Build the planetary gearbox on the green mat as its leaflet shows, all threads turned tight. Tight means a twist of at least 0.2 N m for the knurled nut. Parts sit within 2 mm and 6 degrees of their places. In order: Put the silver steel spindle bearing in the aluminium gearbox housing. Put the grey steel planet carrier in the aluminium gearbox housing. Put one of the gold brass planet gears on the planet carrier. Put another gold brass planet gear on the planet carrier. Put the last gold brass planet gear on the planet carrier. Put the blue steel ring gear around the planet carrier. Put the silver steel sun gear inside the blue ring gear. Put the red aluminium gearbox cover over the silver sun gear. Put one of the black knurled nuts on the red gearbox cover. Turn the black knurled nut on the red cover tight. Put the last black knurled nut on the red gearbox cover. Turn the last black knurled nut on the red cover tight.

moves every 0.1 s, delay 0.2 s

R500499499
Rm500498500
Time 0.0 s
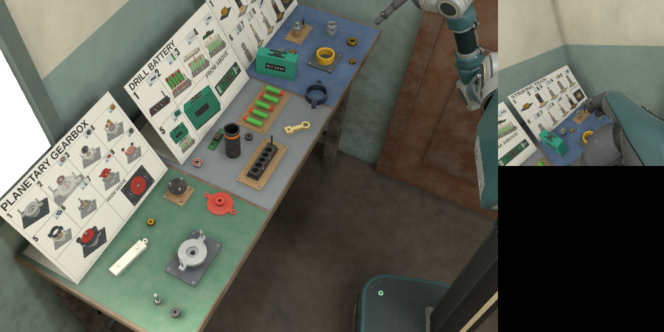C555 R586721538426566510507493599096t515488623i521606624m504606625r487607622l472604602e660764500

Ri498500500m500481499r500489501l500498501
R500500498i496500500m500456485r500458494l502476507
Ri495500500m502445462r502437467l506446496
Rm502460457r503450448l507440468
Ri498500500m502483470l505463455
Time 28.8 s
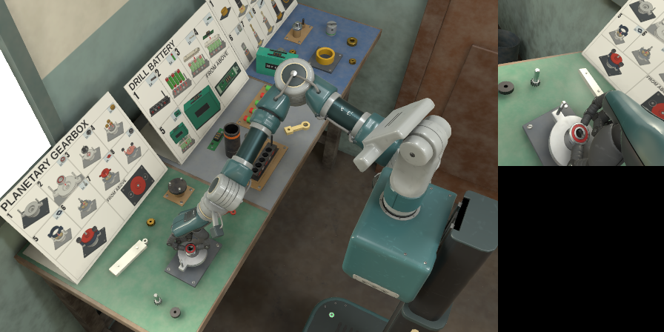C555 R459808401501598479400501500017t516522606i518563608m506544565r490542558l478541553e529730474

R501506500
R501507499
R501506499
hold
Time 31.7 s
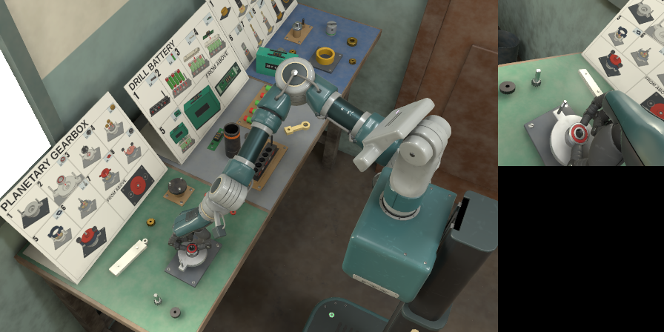C555 R460807400500598480400500500017t516522607i518563609m506544567r490541560l478540554e529729475

hold
hold
hold
R501500499
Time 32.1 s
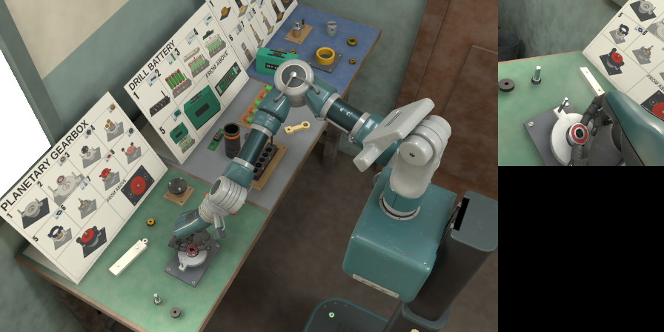C555 R460809400500598480400500500017t516521606i518563609m506544567r490541560l478540554e529731475

R502501499
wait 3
Rt500501500i500498499
Rt499500500i500499500
R500499499500501500500t500499500i500501500
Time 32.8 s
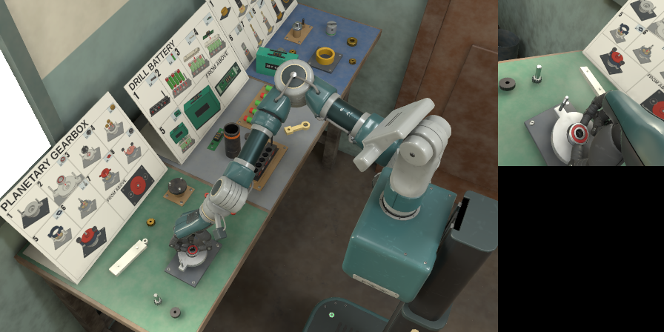C555 R461810400500598480400500500017t516521606i518563609m506544567r490541560l478540554e529731475

Rt500498500i500502500
R501500499500500500500t500497500i500502500
R501499498500499500500t500497500i500503500
R501495499t500495502i499510499m500499503r500500502l500500502
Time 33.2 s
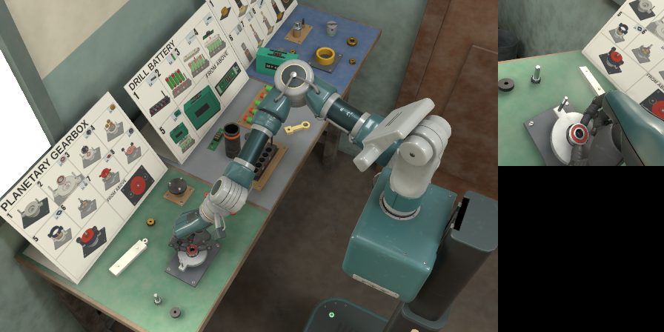C555 R460809401500598480400500501019t516520607i518565609m506544567r490541560l478540554e529731475

R500489499t500498500m500499505r500499504l501498503
R500484499t500500499i499506499m500500505r500499505l500499504
R501483498t500503498m500500504r500499503e503485500
R501488498t500503499r500500502l500500502
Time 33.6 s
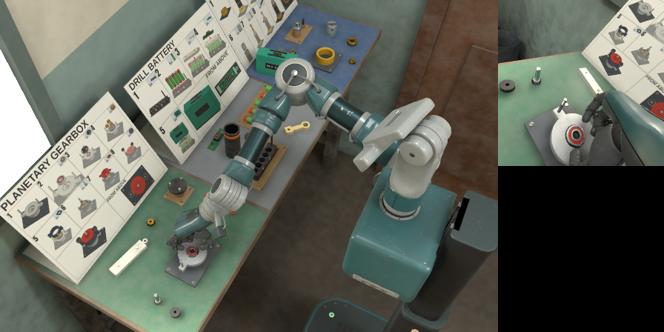C555 R461807401500598480400500500028t516515608i517573608m506543570r490541562l478540556e529730475

hold
hold
R500500499
hold
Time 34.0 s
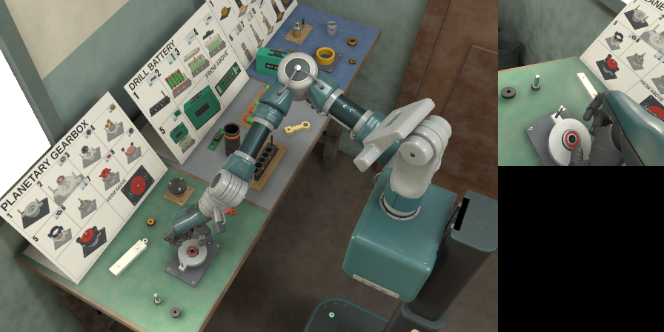C555 R461802400500598480400500500025t516519606i517575608m506543574r490540566l478539559e530726475

Rt501498504i499503505
Rt502491513i498513514
Rt500481517i498523516
Rt499474512i500525509
Rt501479504
Rt499490499i501506499
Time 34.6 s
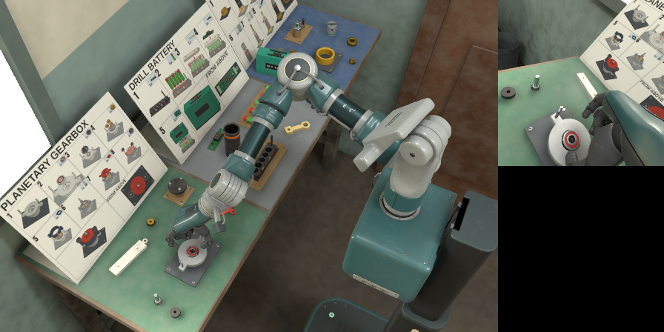C555 R461803400500598480400500500042t517509619i514590623m506543574r490540566l479539559e530726475

Rt498496499
Rt498498499
hold
R501499499t500507501i500497501
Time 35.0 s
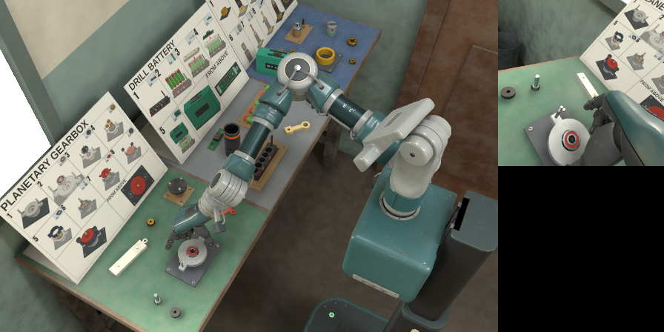C555 R461803400500598480400500500071t515488623i515606624m506543574r490540566l479539559e530726475

R501496502499504500500t500510502i500492502
R501491504498509500500t500509501i500489501
R501488507497513501500t500506500i500493500
R502487510496515501500t500504500i500496500
R502486512495517501500t500504501i500496501
